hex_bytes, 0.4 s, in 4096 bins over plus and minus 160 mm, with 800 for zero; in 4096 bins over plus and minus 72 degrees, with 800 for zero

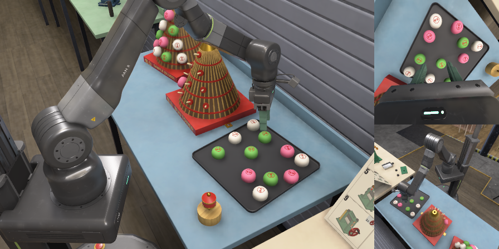R 202 732 863, 7 99 -16, -32 -13 -94, 52. Base. Camera 864, -4 65 76, 100 6 0

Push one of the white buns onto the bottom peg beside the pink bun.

C8589BACA8A377D72986C800800800
